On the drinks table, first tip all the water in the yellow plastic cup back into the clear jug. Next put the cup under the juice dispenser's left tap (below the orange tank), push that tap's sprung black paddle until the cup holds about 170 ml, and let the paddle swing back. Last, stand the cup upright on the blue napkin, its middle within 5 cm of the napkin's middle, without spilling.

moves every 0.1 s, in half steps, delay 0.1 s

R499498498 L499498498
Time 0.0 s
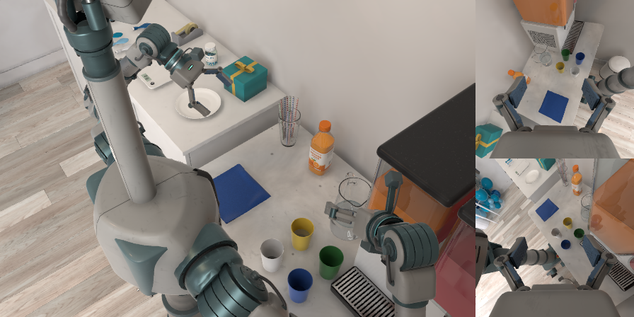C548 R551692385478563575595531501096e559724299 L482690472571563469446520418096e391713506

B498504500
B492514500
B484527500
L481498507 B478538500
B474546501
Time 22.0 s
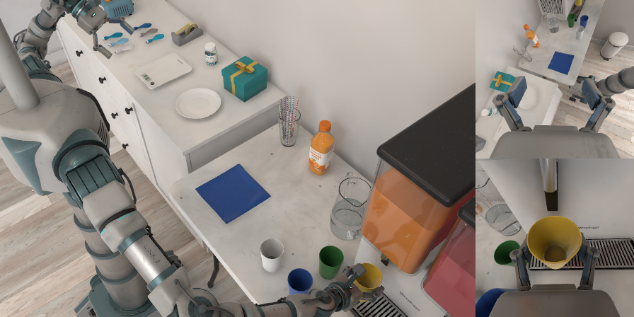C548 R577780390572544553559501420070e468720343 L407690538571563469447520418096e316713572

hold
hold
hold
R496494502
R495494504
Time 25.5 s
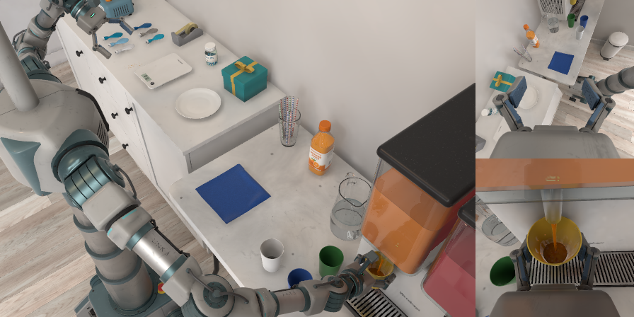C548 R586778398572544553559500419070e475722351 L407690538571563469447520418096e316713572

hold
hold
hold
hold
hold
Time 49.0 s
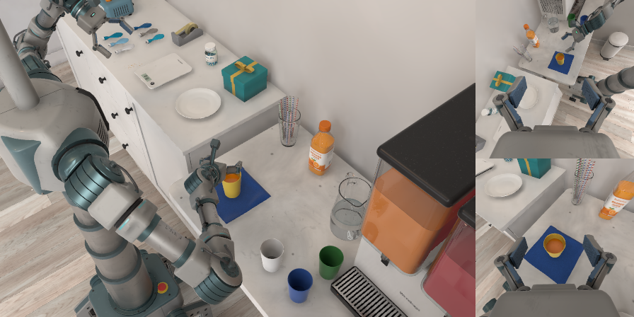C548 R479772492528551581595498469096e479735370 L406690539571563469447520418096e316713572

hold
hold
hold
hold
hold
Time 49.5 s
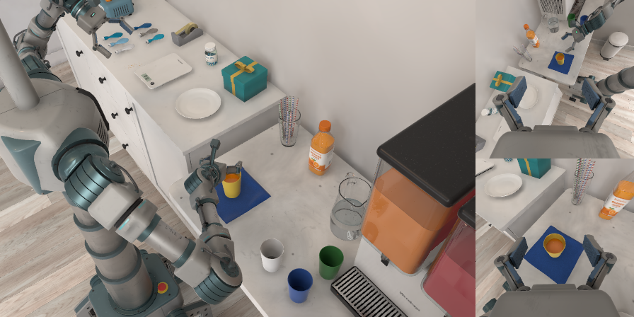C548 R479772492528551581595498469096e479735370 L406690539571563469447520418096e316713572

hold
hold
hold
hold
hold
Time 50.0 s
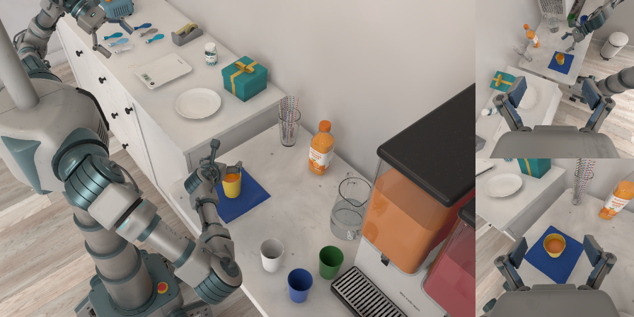C548 R479772492528551581595498469096e479735370 L406690539571563469447520418096e316713572

hold
hold
hold
hold
hold
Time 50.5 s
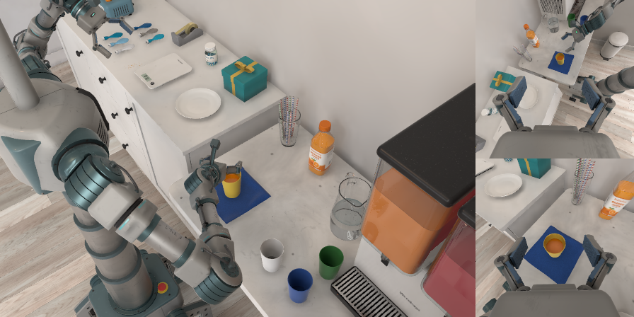C548 R479772492528551581595498469096e479735370 L406690539571563469447520418096e316713572

hold
hold
hold
hold
hold
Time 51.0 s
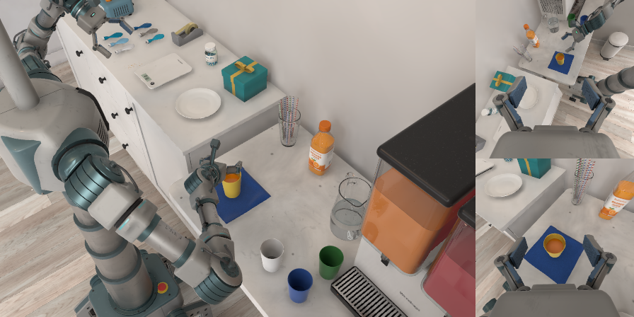C548 R479772492528551581595498469096e479735370 L406690539571563469447520418096e316713572

done
